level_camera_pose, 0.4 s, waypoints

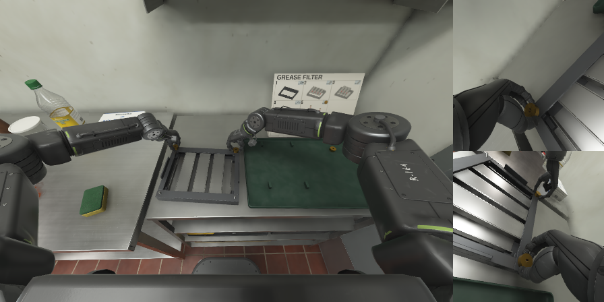R 45 522 437, 12 99 -3, -93 13 35, 20, tips 13 24 104, 21 57 105, 5 57 105, -8 33 51, -17 33 46. L -234 522 453, -2 99 -12, -16 -12 -98, 20, tips 13 -23 104, 20 -56 105, 5 -56 105, -8 -34 52, -17 -33 47. Base. Head 0 50. Camera 574, 0 77 64, 100 0 0
R511630359512599497407513535020t500500500i500500500m500500500r500500500l500500500 L442630363498599488484488402020t500500500i500500500m500500500r500500500l500500500 B500500500 E500500

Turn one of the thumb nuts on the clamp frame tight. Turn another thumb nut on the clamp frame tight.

R511631360503599490474511596005t501513496i498493498m500494498r500500498l500501498 L442630364490599495411489455005t500489496i499506498m500508497r500500497l500499497
